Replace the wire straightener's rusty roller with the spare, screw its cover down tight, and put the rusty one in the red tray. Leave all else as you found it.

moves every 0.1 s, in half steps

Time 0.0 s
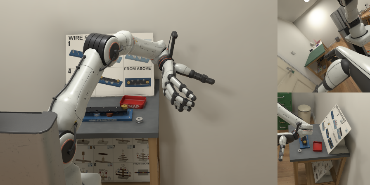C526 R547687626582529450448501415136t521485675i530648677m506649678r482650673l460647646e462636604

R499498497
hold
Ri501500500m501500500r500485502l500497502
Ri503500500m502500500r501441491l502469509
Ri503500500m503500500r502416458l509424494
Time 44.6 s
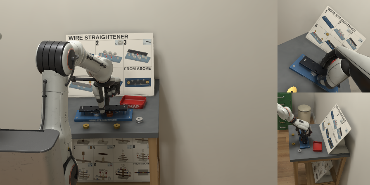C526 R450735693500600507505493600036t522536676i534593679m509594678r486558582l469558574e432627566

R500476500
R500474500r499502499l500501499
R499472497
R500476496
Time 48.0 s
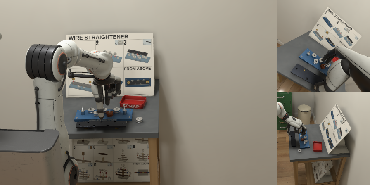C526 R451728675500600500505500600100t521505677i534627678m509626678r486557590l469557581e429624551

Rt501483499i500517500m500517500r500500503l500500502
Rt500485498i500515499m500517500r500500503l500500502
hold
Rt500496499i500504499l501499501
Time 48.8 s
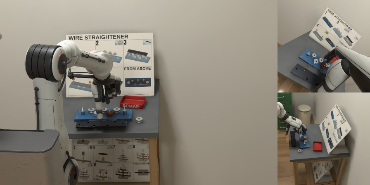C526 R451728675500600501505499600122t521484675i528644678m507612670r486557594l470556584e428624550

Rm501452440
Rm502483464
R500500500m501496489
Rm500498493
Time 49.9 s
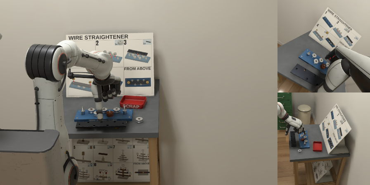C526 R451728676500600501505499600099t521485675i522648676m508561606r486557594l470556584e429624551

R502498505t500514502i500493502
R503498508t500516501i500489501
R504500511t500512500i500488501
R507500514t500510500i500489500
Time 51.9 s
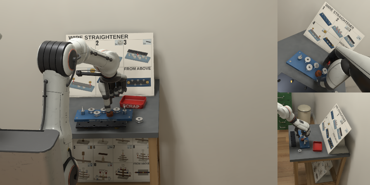C526 R457732690500600501505499600032t522530676i522604678m509562605r486557593l470555585e433627566

R501502498
hold
hold
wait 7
R501514498t500505500i500496500
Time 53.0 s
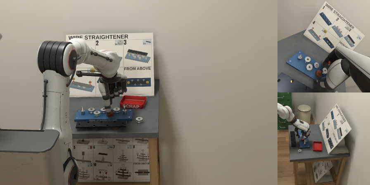C526 R457733690500600501505499600032t522529676i522604678m509562605r486557594l470555585e433627566

R501528498
R501532498
R501524498t500503500i500496500
R501514498t500503500
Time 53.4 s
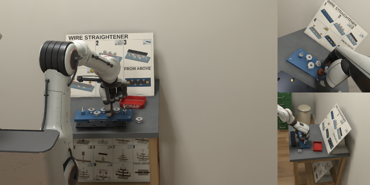C526 R457739690500600500505500600025t522534676i522601678m509562605r486557594l470555585e434628569

R499506497i499496500
Rt499503500i499496500
Rt499503500i499496500
Rt500503500i500495500
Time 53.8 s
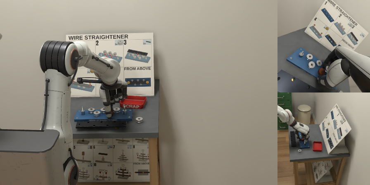C526 R457740690500600501505499600021t521537676i521597678m509562605r486557594l470555585e434628569

Rt500503500i500495500
Rt500503500i500495500
Rt500498500i500495500
Rt500498500i500495500
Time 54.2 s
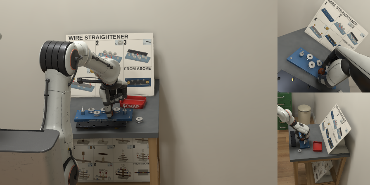C526 R457740690500600501505499600016t521539677i522591678m509562605r486557594l470555585e434628569

Ri501494500
Ri501494500
Ri501494500
R501498498t501504500i501496499r500500499l500500499
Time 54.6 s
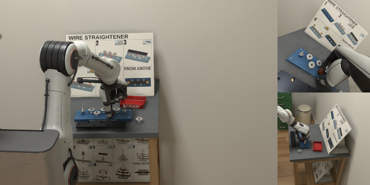C526 R457740690500600501505499600015t521537677i523586679m509562605r486557594l470555585e434628569

Rt501509498i501492497m500500496r500500496l500500497
Rt501513497i501488495l501500496
Rm500500495r500500496l501501496
Rt501513497i502487496m500500495r500500496l501501496
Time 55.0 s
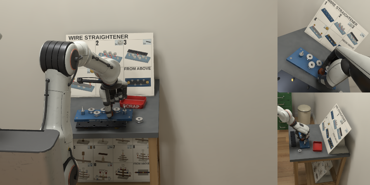C526 R457740690500600501505499600013t521539676i522585678m509562601r486557590l471556581e434628569

Rr500500496l501501496
Rm500500496r500501496l500501497
Rm500500496r499501496l500501497
R501494498i501487496m500500496r499501496l500501497
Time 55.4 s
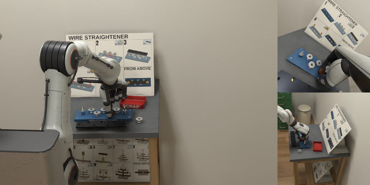C526 R457740690500600501505499600013t521539676i523585678m509562595r486558584l470558576e434628569

R501492498m500500496r499501496l500501497
R501486498m500500496l500501497
R499482497
R499476497m500501497r500502498l500501499
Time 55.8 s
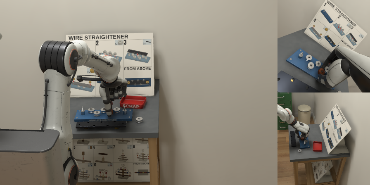C526 R457737690500600501505499600013t521539676i522585678m509563591r486558581l469559573e434628568

R501472498
R501468498
R500466500
R500470500499502502500
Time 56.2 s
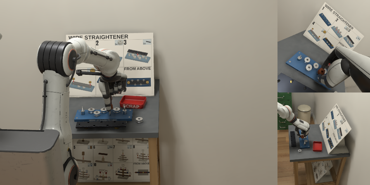C526 R457731690500600501505499600014t521539676i522585678m509564589r486560580l469560572e433627566

R504474502499504502500
R513482510500514500500
R519488520498526499500
R523494526498532499500
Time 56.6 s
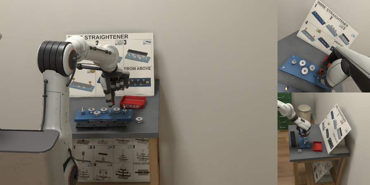C526 R459728693499600500516500599014t521539676i522585678m509564589r486560580l469560572e433627566

R527494532501536498500
R529496533501540498500
R532498535501544498500t500513497r500502499
R538498542501550498500
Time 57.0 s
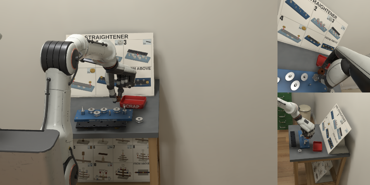C526 R467727701499600500549501587014t521539676i522585678m509564589r486561579l469560572e434630573

R542498546499556497500
R547498551500562496500
R548500553500564496500
R548504553500564496500
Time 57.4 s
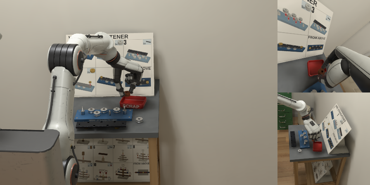C526 R478727712499600500583501555013t521539676i522585678m509564589r486561579l469560572e435637589

R543510549500558496500
R530522536499542497500
R518534519501524498500
R507532508501512498500
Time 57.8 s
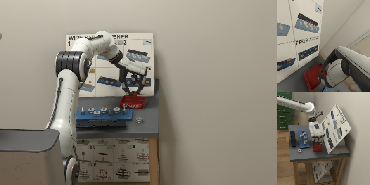C526 R484733719499600500595500530013t521539676i522585678m509564589r486561579l469560572e436650603

R502522501
R499510497
R499506497
hold
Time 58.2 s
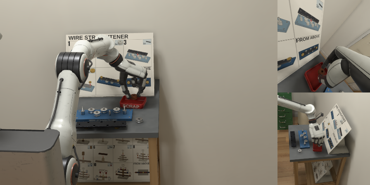C526 R484735719500600500596500529013t521539676i522585678m509564589r486561579l469560572e436651605

hold
hold
R503506495
R502516492
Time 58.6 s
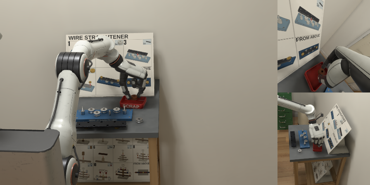C526 R484737719500600500596500530013t521539676i522585678m509564589r486561579l469560572e436651605

R502524492
R502526496
R502522496
R499514497
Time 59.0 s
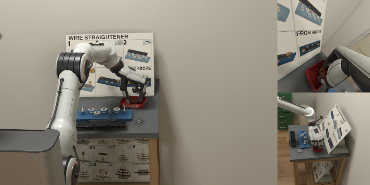C526 R484742718500600500596500529013t520539676i522585678m509564589r486561579l469560572e437651605

R499504497
R501502498i502488497
R501502498
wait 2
R501498498
hold
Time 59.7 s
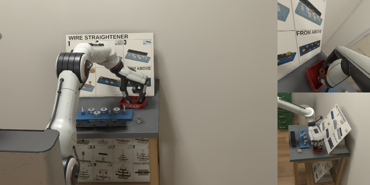C526 R484742718500600500596500529013t520539676i522585678m509563589r486561579l469560572e437651605

hold
hold
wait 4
R499500497500498500500t500509498i501491497
R499502497t500503499i500497499
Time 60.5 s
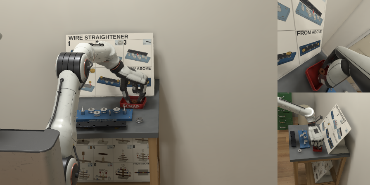C526 R484742718500600500595500530014t520539676i522585678m509563589r486561579l469560572e437651605

Rt500499500i500501500
R501500498500502500500t500499500i500502500
R501488498t500499500i500502500
R501470498500500500500t500498500i499503500
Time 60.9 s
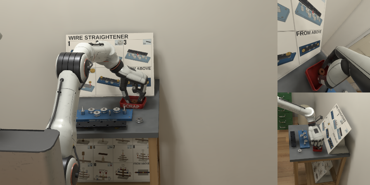C526 R484741718500600500596500530017t520537676i522588678m509563589r486561579l469560572e437651605

R501444494500496500500t500494500i499508500m500500503r500499502l500499502
R500432485500490500500t501489500i499515500m500499507r500498506l501497504
R504440462500472500500t501490500i500514500m500499505r500495507l502496506
R511460439500454500500t501495500m500499509r500498508l500499505
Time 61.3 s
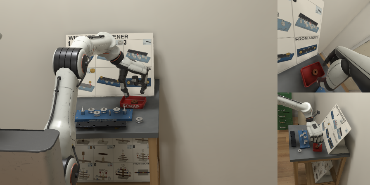C526 R485729713501600500590499544034t521527676i522603678m509562595r486557586l470556578e436644597

R512478422502442501500t500501500i500503500m500500508l500499504
R512490417501438503500m500500508r500500506
R511496424501444503500t500502500m500500505r500500503l501500502
R511498434501452503500r500500503l501500502
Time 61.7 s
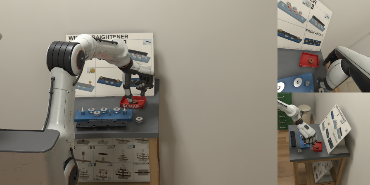C526 R487727696501600500562499578033t521528676i522604678m509562605r486557592l469556581e437631576

R508500444499458502500r500500502l501500502
R508498451499464502500l500500503
R508500455501468503500
R506502459501470503500l500500502
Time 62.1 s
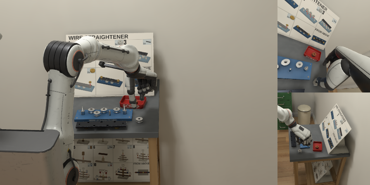C526 R488727687501600500542499591033t521529676i522604678m509562605r486557594l469556584e438628567

R506510459499470502500
R506518463499474502500
R505532476501482503500
R501540487501490503500
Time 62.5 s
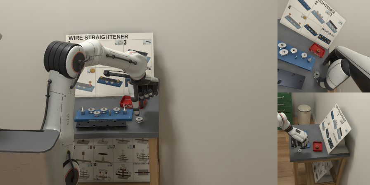C526 R489731680500600501524499597033t521529676i522604678m509562605r486557594l469556585e439627564

R502538492
R500524496500500500500
R499512497
R498504499
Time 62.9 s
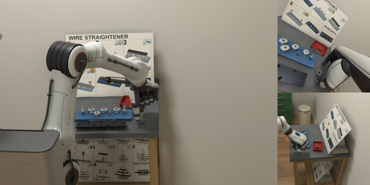C526 R489738679500600501522499598033t521529676i522604678m509562605r486557594l469556585e440628566

hold
hold
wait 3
R498510499t500504500i500494500
R497520501
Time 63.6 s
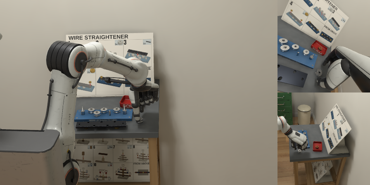C526 R489738680500600501522499598032t521529676i522603678m509562605r486557594l469556585e441628566

R498524499t500504500i500494499
R499518497t500504500i499494499
R499512497
Rt500503500i500497500
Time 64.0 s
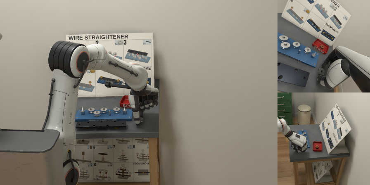C526 R489743680500600500522500598024t521534676i521596678m509562605r486557594l469556585e441629568

Rt500504500i500497500
Ri500497500
Rt500504500i500497500
Rt500504500i500497500
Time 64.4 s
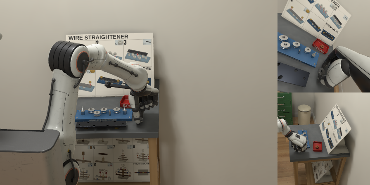C526 R489743680500600501522499598018t521538676i521593678m509562605r486557594l469556585e441629568

Rt500504500i500496500
Rt500504500
Rt500504500i500496500
Rt500502500i500499500
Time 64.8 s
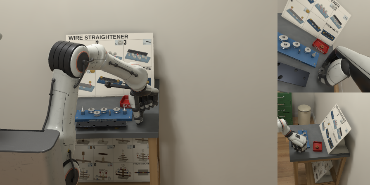C526 R489743680500600501522499598013t522542677i522590678m509562605r486557594l469556585e441629568

Rt500506498i501494498m500500497r500500498l501500498
Rt501511497i502489497m500499495r500500496l501501496
Rt501513496i502488496
R500486500t501513497i501488497m500500495r499500496l501501496
